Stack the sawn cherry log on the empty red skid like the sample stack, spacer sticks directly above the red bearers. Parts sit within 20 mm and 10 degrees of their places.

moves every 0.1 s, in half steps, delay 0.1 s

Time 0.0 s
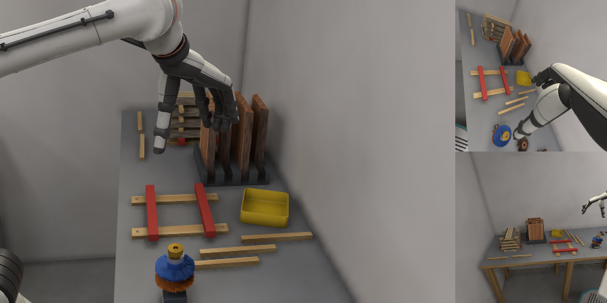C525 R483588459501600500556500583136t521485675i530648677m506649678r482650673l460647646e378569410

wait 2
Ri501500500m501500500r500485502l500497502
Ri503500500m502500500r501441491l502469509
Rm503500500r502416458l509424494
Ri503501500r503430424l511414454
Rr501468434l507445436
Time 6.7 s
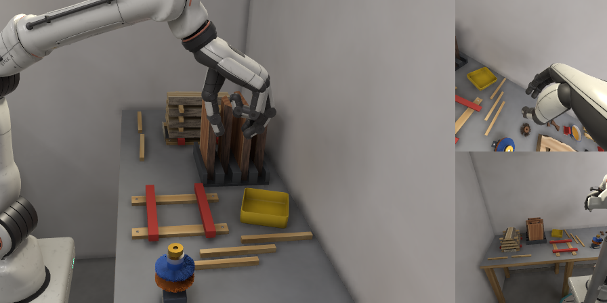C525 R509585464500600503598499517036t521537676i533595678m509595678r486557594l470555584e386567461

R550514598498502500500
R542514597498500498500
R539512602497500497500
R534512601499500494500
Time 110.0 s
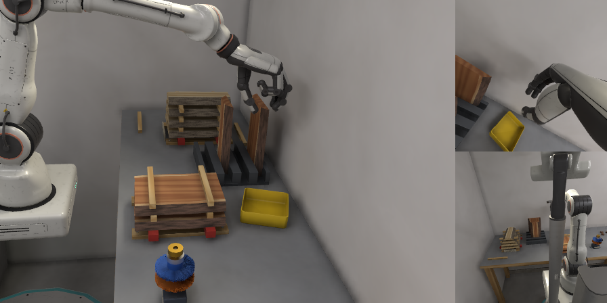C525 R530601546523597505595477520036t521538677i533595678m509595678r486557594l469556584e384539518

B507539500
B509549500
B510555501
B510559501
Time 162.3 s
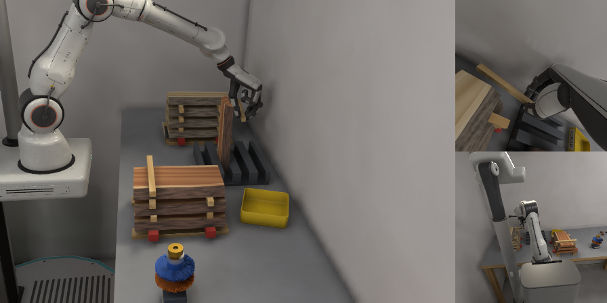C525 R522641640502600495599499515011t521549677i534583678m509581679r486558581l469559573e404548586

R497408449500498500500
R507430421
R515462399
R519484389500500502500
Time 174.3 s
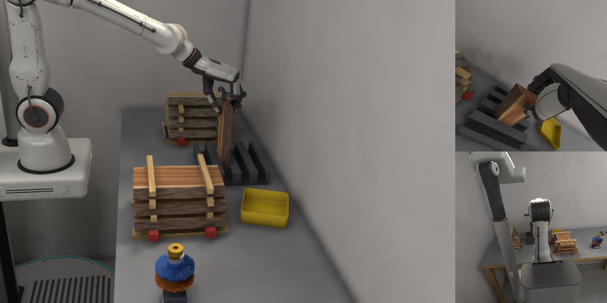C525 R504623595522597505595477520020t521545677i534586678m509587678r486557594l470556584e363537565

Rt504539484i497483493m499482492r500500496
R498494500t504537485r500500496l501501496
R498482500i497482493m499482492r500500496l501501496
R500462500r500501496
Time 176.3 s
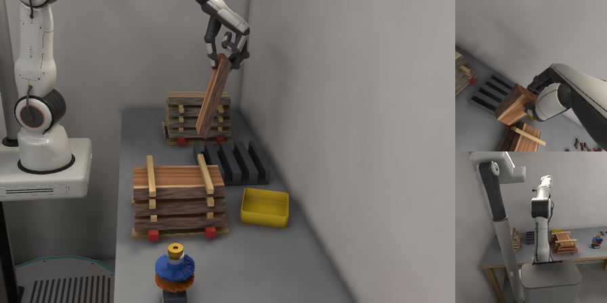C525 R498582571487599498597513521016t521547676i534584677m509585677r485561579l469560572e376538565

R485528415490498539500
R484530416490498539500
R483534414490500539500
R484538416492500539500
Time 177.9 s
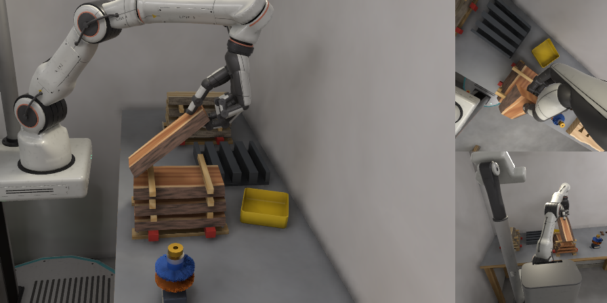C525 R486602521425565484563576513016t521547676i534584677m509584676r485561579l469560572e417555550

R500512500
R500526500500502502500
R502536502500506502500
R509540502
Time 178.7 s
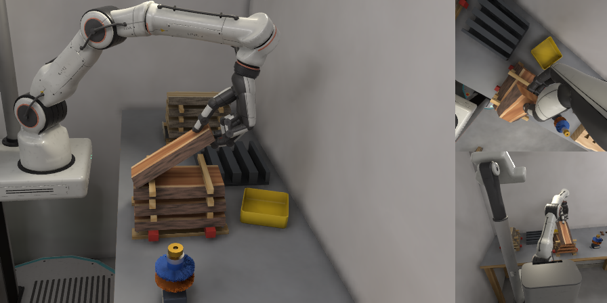C525 R491616523424563486562577512016t521548676i533585678m509585677r485561579l469560572e421558549

R522548505500502498500
R520548506t505534486i497480493m500482492
R515540505
R511532504t504531488i497477491m499478490
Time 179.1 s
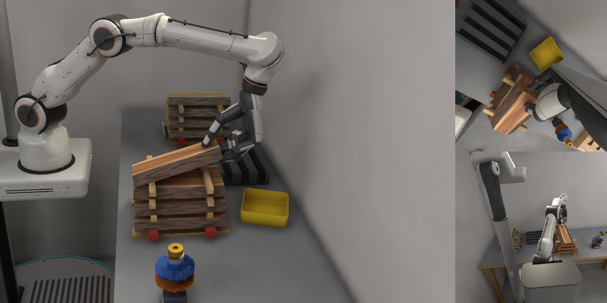C525 R497627524423562487561578511016t521552674i534589679m509589679r485561579l469560572e426563549

R505518503
hold
hold
R500498498
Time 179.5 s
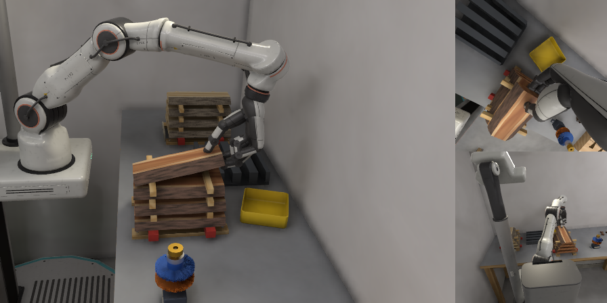C525 R498630524422562487561579511016t521552674i534589679m508589680r485561579l469560572e428565549

Rt503523492i497481493m499482491
R500504498t501508498i499494499m500494498
R500510498t500499500i500501500m500501500
R500514498t500499500i500501500m500501500
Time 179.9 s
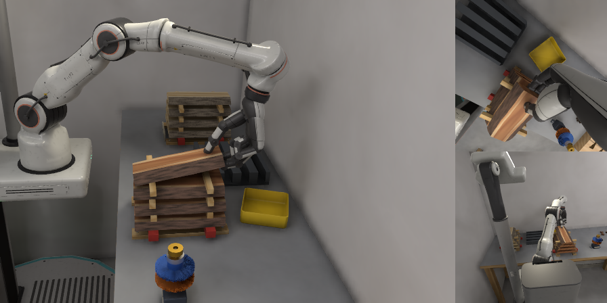C525 R498631524423562487561579511018t521551674i535591680m509590681r485561579l469560572e429565549

R498514500503500493500t500498500i500501499m500501499
R498514500t500498500i499500499m500501499
R500514500t500494501i499504499m500505499r500499502l500499502
R500514500t500487501i499506499m500508498r500500505l500500504
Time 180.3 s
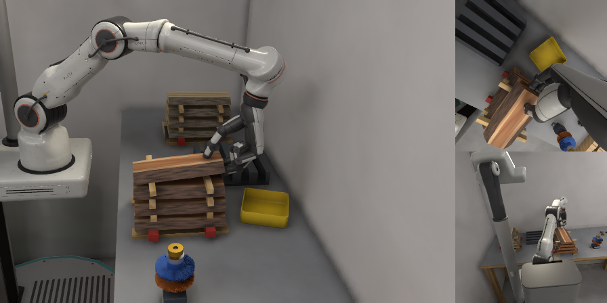C525 R498635524424563487562577511025t521548675i535595679m509593680r485561580l469559572e428564549

R500512502500500498500t501485502i499505499m500506498r500498505l501498505
R507508505t500492501i499502498m500501498r500497509l502497508
R517504504t500499501i499499499
R522504505i500498500m501499500r500501505l501499505
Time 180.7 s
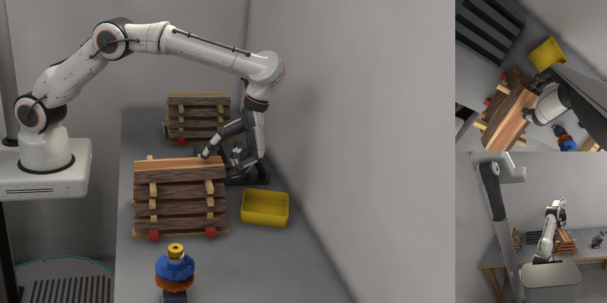C525 R500638525424564487563577511044t521534676i533600677m509598677r485558588l469556580e428565549

R522500505i500497500r500500503
R522498505i501498501r500500503l500500502
R517496504r500499502
R509498504
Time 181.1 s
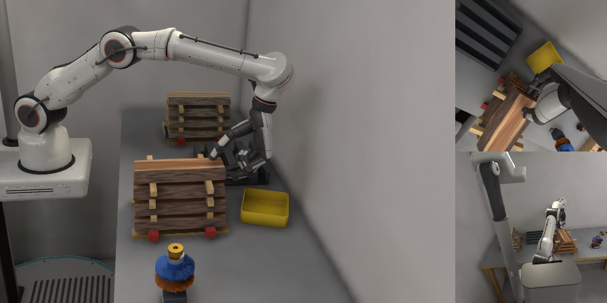C525 R505638526424564487563577511040t521536677i534597678m509597678r486558593l469556584e433570549

hold
hold
hold
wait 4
R500482502t500495500i500505500m499505501
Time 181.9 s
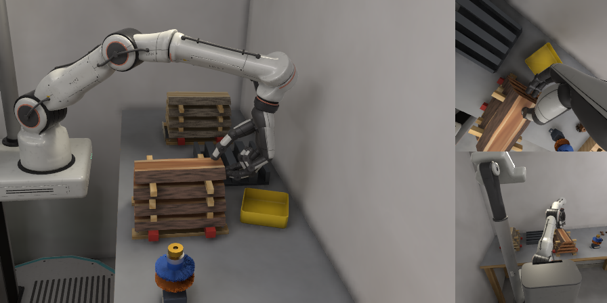C525 R506638526424564487563577511040t521536677i534597678m509597678r486558593l469556584e434571549

R505466503t500490500i500510500m499510501
R511446502501500496500m500509500
R511430504502500491500
R507420503504500481500
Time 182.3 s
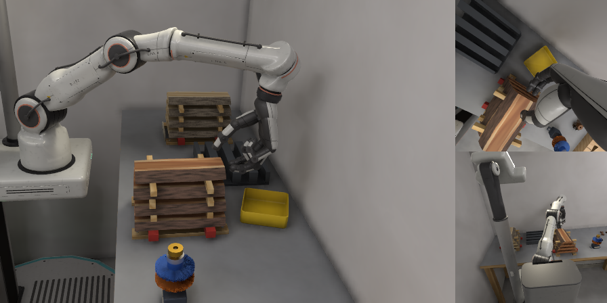C525 R508630526426566487565575512058t521527677i534606678m509606678r486558593l469556584e435573549

R502424502506500472500
R498428498507500468500
R498436500507500466500
R498442500507502468500
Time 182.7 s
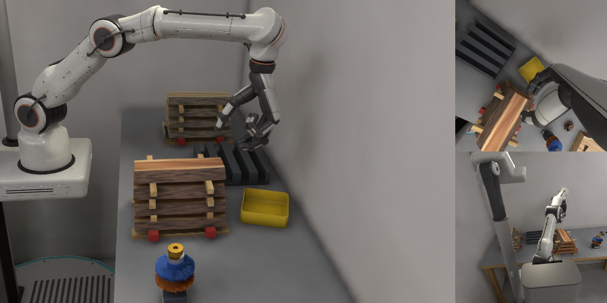C525 R510615527441580490579560515060t521526677i534607678m509607678r486558593l469556584e426563549

R496448501506502472500
R496464499504502479500
R498476500503500487500
R498488500503500493500
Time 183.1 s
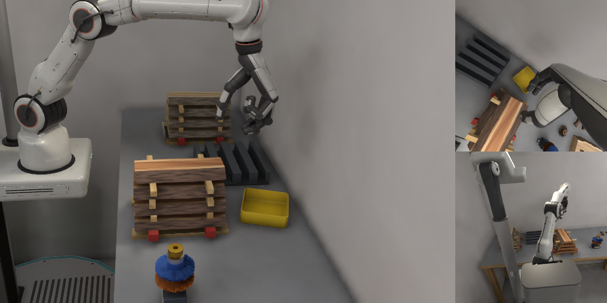C525 R510606527456590494588544516060t521526677i534607678m509607678r486558593l469556584e414553550

hold
hold
hold
hold
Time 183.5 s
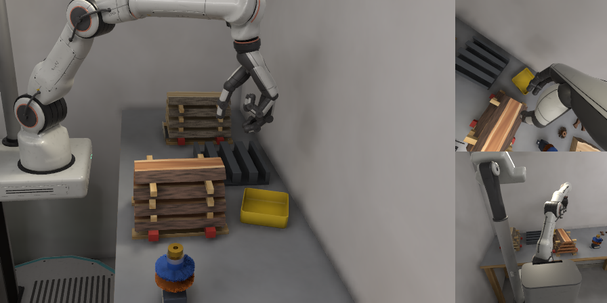C525 R511605527458591494589542517060t521526677i534607678m509607678r486558593l469556584e413552550

hold
hold
hold
hold
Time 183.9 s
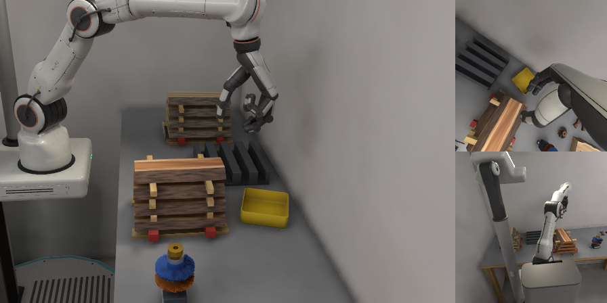C525 R511605527458591494589542517060t521526677i534607678m509607678r486558593l469556584e413552550

hold
hold
hold
hold
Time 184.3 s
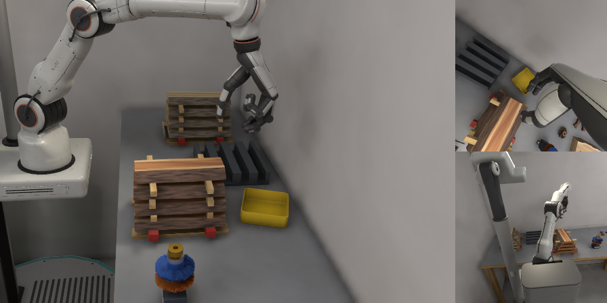C525 R511605527458591494589542517060t521526677i534607678m509607678r486558593l469556584e413552550

done
